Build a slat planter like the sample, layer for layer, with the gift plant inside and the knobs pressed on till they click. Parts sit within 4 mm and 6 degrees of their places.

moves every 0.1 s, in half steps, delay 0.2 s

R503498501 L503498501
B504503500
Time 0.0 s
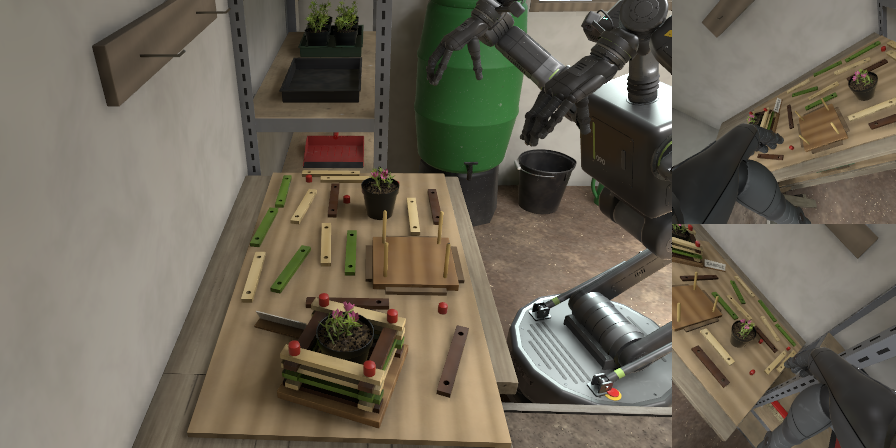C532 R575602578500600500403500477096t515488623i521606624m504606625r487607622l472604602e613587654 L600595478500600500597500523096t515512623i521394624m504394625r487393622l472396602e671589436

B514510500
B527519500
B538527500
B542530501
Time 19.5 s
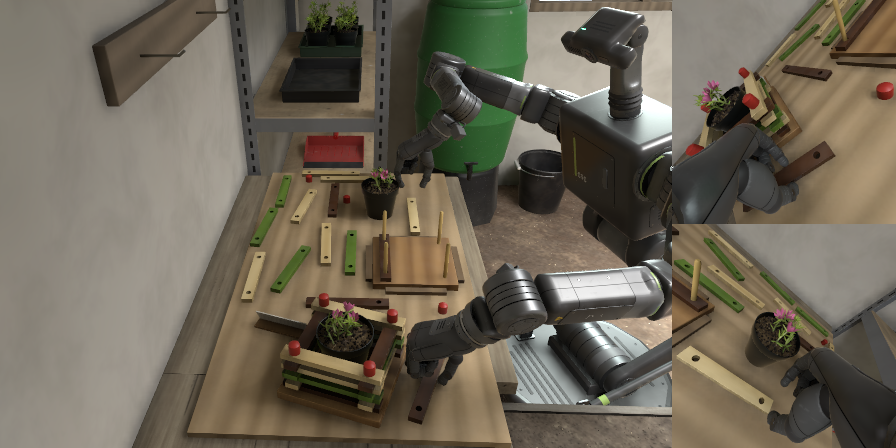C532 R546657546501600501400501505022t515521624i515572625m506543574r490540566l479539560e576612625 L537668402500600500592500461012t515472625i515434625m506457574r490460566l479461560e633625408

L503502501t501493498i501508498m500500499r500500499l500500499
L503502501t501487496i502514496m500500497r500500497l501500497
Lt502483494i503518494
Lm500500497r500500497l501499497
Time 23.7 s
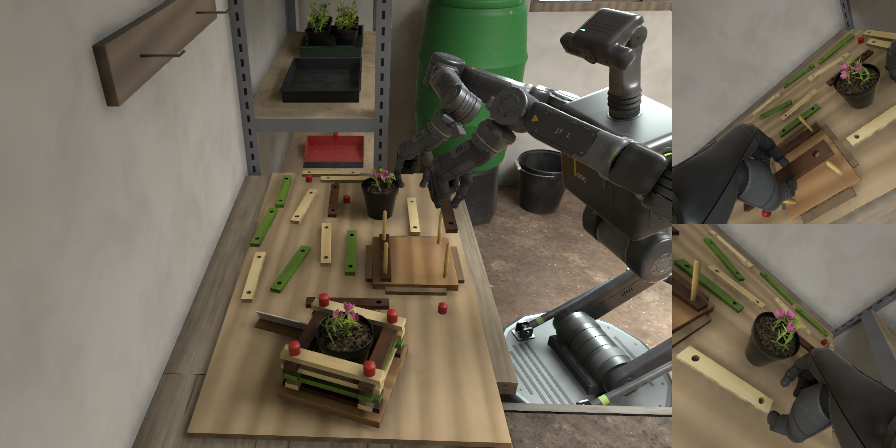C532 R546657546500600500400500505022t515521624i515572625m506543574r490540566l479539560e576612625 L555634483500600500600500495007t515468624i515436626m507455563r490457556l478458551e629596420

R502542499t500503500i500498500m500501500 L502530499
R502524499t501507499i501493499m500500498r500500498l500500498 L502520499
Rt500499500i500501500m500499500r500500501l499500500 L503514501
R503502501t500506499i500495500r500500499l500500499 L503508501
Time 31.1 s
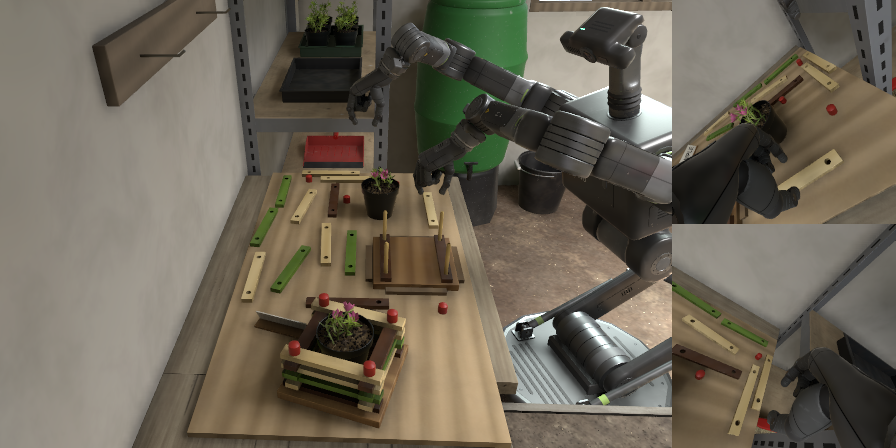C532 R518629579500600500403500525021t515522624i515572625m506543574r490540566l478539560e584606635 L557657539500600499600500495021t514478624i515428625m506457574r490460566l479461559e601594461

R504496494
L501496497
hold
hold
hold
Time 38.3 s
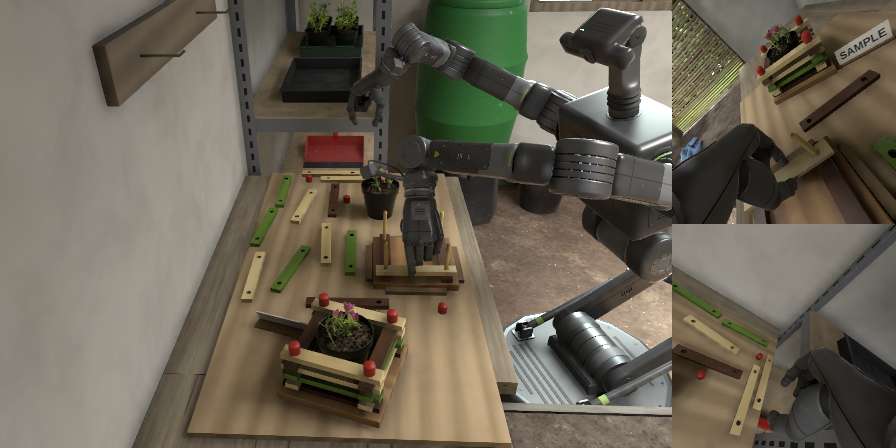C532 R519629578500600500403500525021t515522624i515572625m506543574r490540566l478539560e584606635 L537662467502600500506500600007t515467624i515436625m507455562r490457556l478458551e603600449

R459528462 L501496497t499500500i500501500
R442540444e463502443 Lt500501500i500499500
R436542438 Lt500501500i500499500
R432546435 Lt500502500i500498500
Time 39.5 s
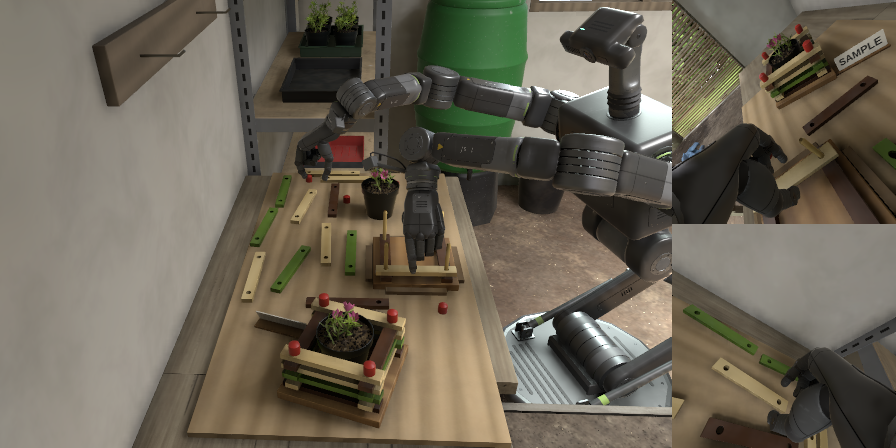C532 R486651548501600500403501525021t515522624i515572625m506543574r490540566l478539560e568614594 L537657467502600500509500600020t515477625i515428626m507457570r490459562l478460556e605597448

L528454490503560501500e554474443
R501498502501500502500 L528458490503562501500r500501501l501500501
L529458492500560500500
L528462490500560500500
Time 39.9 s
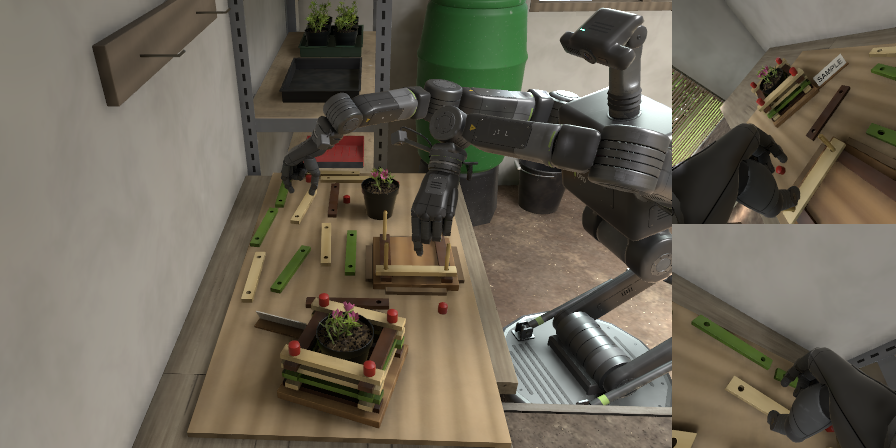C532 R478657541501600500403501525021t515522624i515572625m506543574r490540566l478539560e567617581 L541646465502600499542500591021t515478625i515427626m506457574r490459565l478460558e616590437

L526462491500560500500l500501501
L526460489500560500500e552510450
L526460491502558499500e550512455
R503496503 L525466493502550499500
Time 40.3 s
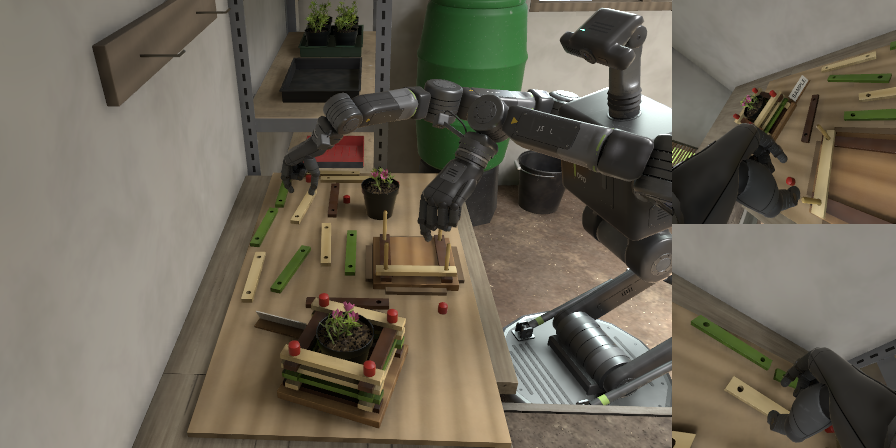C532 R478657541500600500403500525021t515522624i515572625m506543574r490540566l478539560e567617581 L548636462501600499581500558021t515478625i515427626m506456574r490460566l479461559e628590424

L520474495500538500500
L509484497500522500500
hold
hold
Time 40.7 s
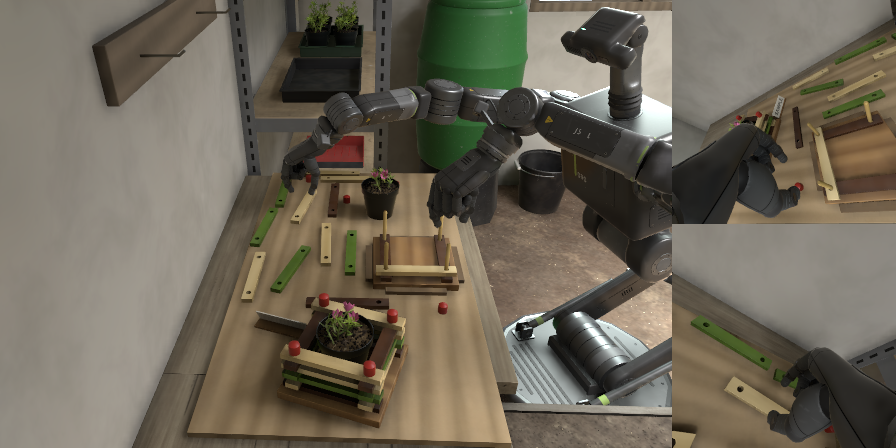C532 R478657541500600500403500525021t515522624i515572625m506543574r490540566l478539560e567617581 L553629460500600499597500525021t515478625i515427626m506456574r490460566l479461560e637593416

hold
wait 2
R503498503 L501498504
R504498505 L502498506
L502498506
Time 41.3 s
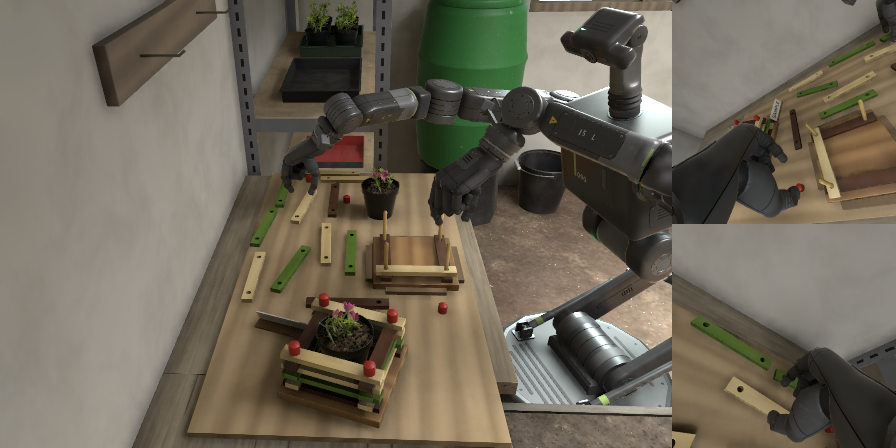C532 R478657541500600500403500525021t515522624i515572625m506543574r490540566l478539560e567617581 L553629460501600500598500522021t515478625i515427626m506456574r490460566l479461560e638593415

hold
R503496503
hold
R503510503t500501500
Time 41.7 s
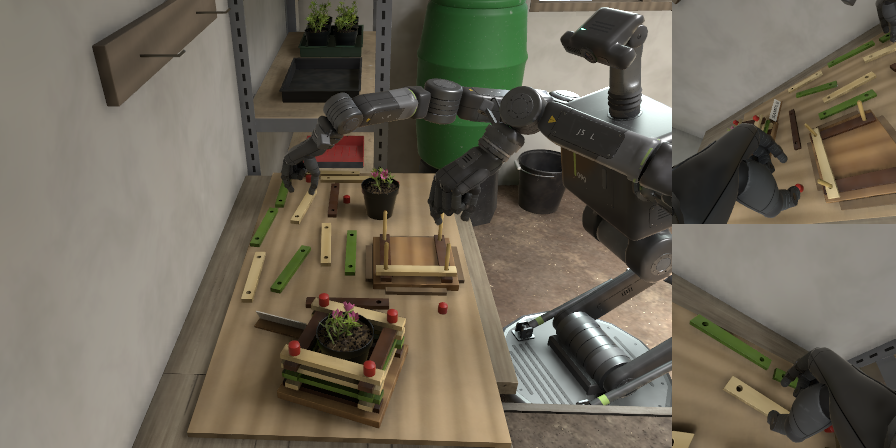C532 R478657541500600500403500525021t515522624i515572625m506543574r490540566l478539560e567617581 L553629461501600500598500522021t515478625i515427626m506456574r490460566l479461560e637593416

R504534501t500505499i500495499m500500499r500500499l501500499
R504552501500498500500t500502500i500499500m500501500r500501500l501500500
R504552501t500502500i500499500
R503536501t500506499i501495499m500500499r500500499l500501499
R503516503t500499500i500501500m500500501r500500501l500501500
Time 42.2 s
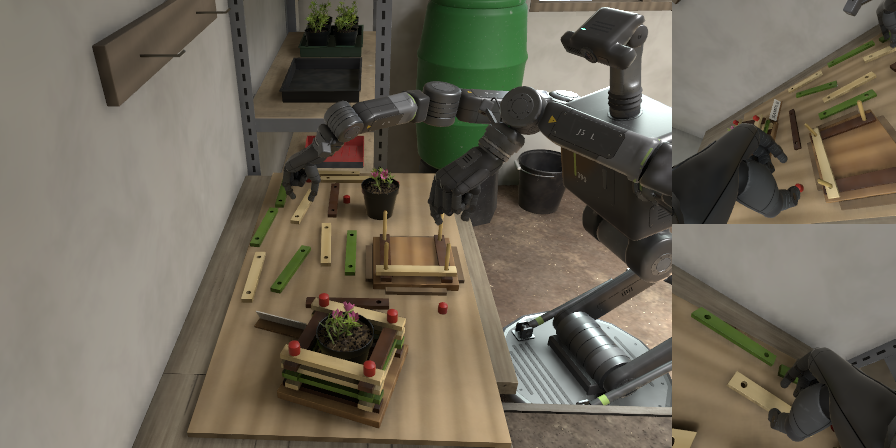C532 R478662541500600500403500525017t515524624i515570625m506543574r490540566l479539559e567620583 L553629461501600500598500522021t515478625i515427626m506456574r490460566l479461560e637593416

Rt500503500i500497500m500500499r500500499
Rt500497501i500501501m500500501r500500501l500500501
Rt499500500i500499500
R503500501t500508499i500493499m500500499r500500499l500500499 L490498497500504500500
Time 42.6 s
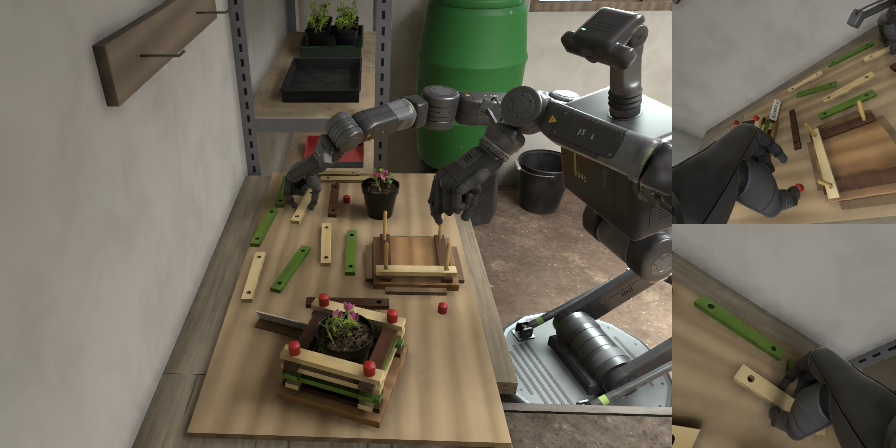C532 R478668541500600500403500524015t516527624i515569625m506543573r490540566l479540559e566622584 L553629461500600500598500522021t515478625i515427626m506456574r490460566l479461560e637593416

R503498501t500514497i501488497m500500497r500500497l501500497 L471498483500512500500
R503496501t501516495i502486496m500500497 L449498469501520502500
Rt501514496i502487497m500500497r500500497l501500497 L432498458501524502500e473518507
R503496501m500500497r500500497 L430496457501526502500e465514515
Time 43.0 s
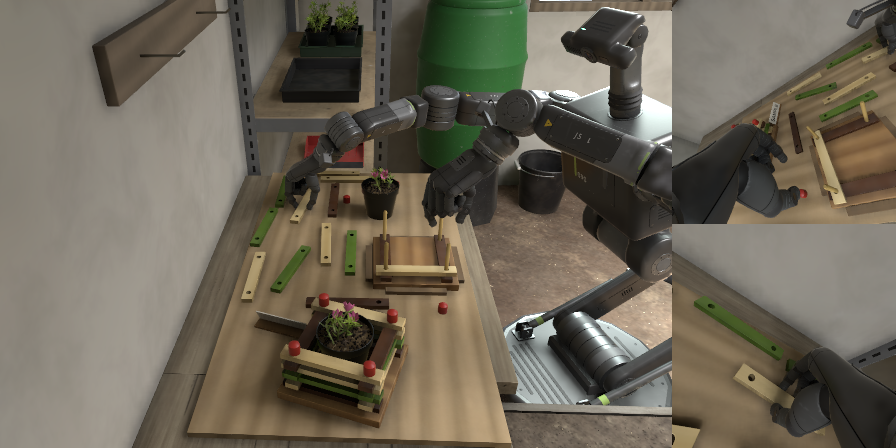C532 R478668541500600500403500524007t515531624i516564624m506543572r490540564l479540558e566622584 L548629458501600500599499516021t515478625i515427626m506456574r490460566l479461560e636594416

R503498503i501487496m500500497l500500498 L441496464501522502500
R503500503m500500497r500500497l500500498 L460496476499516503500
Rm500500497l500501498 L484498491
L497498499
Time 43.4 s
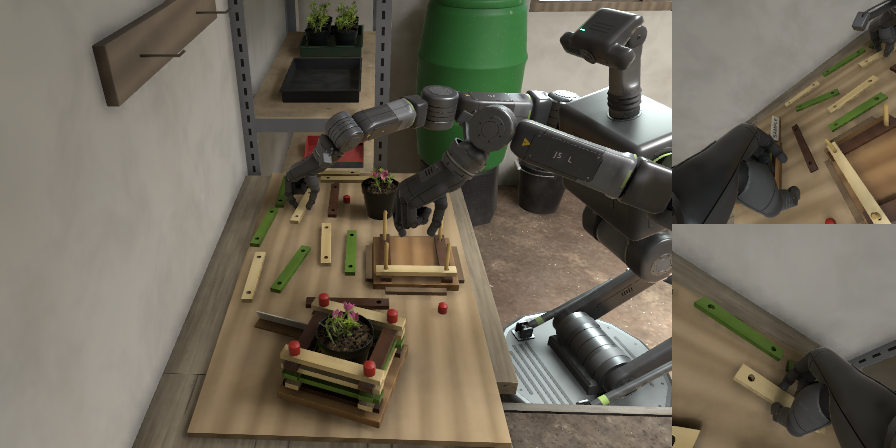C532 R478668541500600500403500524007t515532624i515564625m506543568r490540561l479540555e566622584 L534629449500600501600500499021t515478625i515427626m506456574r490460566l479461560e630598418

Rm500500497r500501498l500501498
hold
hold
Rm500501499r500501499l500501499
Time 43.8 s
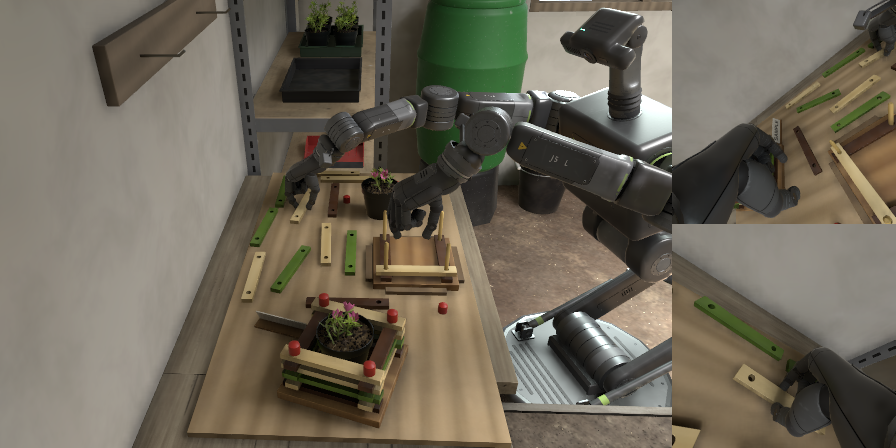C532 R478668541500600500403500524007t515532624i515564624m507543564r490541558l478541553e566622584 L533629448500600500600500497021t515478625i515427626m506456574r490460566l479461560e629599418

hold
R503486503
R503458503m500501500r499501499
R506426500498502501500
R518406496498504501500
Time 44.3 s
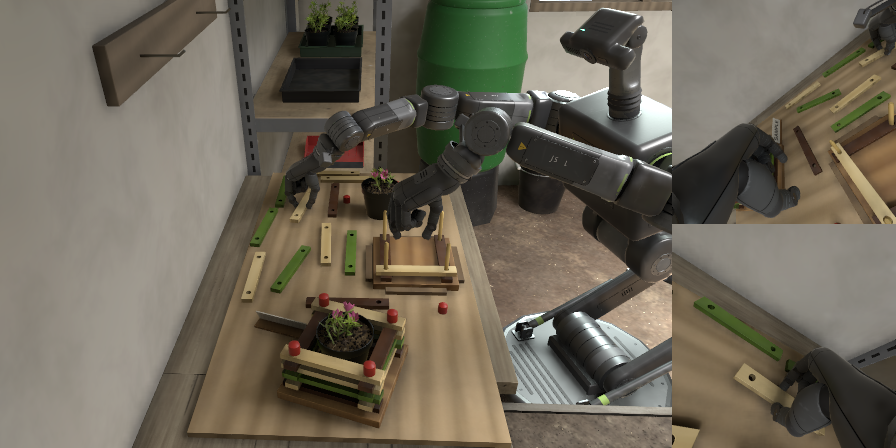C532 R478667541500600500403500524007t515532624i515564624m507544563r490542557l478542551e566622584 L533629448500600500600500497021t515478625i515427626m506456574r490460566l479461560e629599418

R535402492500510500500
R555412489500518500500
R573428485500524500500
R587442482500530500500
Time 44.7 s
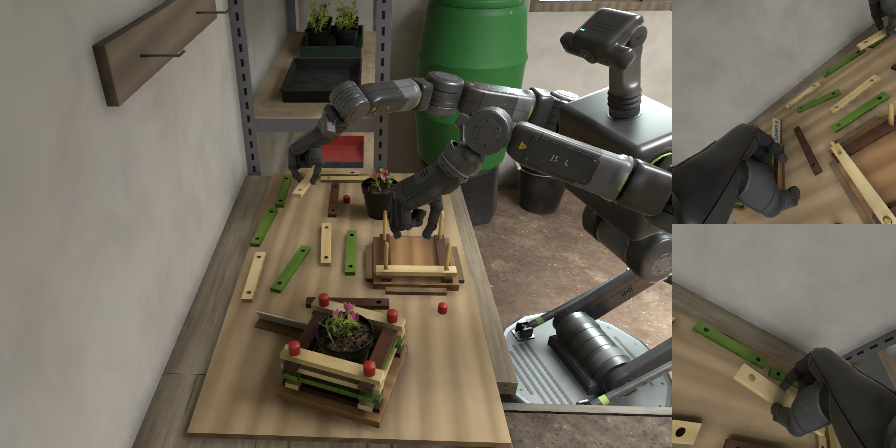C532 R483648540500600500404500529008t515532624i515564624m507545563r490542556l478542551e568613584 L533629448499600500600501497021t515478625i515427626m506456574r490460566l479461560e629599418

R595452479499532498500
R598456476501532497500
R599460475501534497500e514464486
R601466475499534498500e521450482 Le498502501
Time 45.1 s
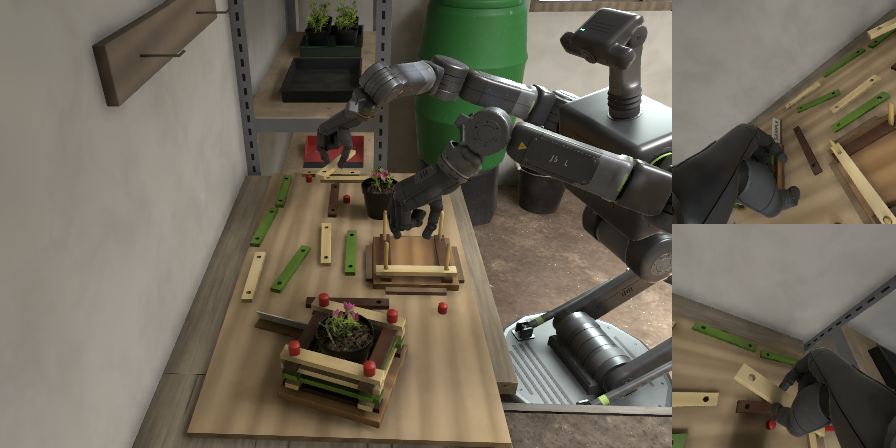C532 R501636536499600499413500549008t515532624i515564624m507545563r490542556l478542551e570604587 L533629448500600500600500497021t515478625i515427626m506456574r490460566l479461560e629599418

R602474477499536498500e529438479
R604480476499536498500e533436473
R606488475501536497500e537440468
R604496476501536497500e540442464
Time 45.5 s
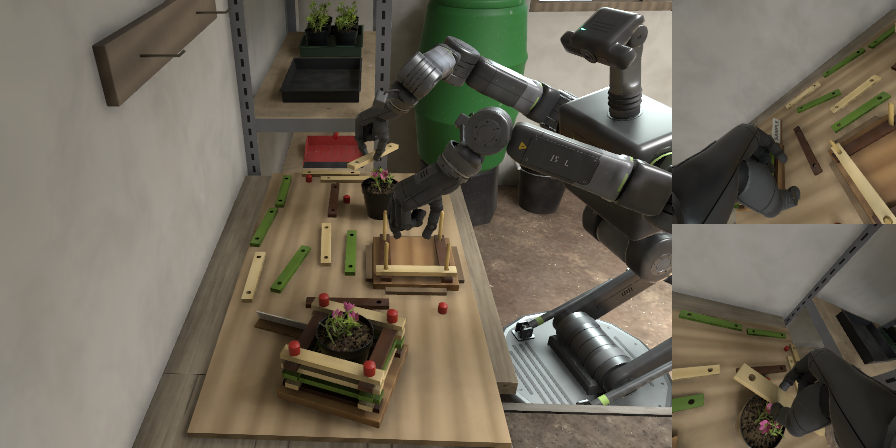C532 R520630531499600499426500567008t515532624i515564624m507545563r490542556l478542551e574593585 L533629448499600500600500497021t515478625i515427626m506456574r490460566l479461560e629599418

R604504476499536498500e544444461
R606508475499536498500e550444457
R604514476499536498500e545456454
R601518475499536498500e532474459
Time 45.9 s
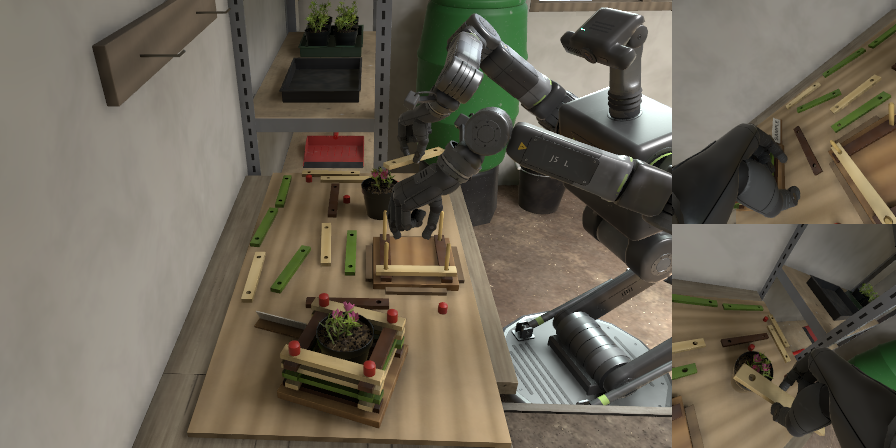C532 R545629525499600500449500586008t515532624i515564624m507545563r490542556l478542551e583580579 L533629448500600500600500497021t515478625i515427626m506456574r490460566l479461560e629599418

R596518477499534498500e521488465
R583516481499528498500e511500471
R559510488499520498500e500506481
R530504494e494508489
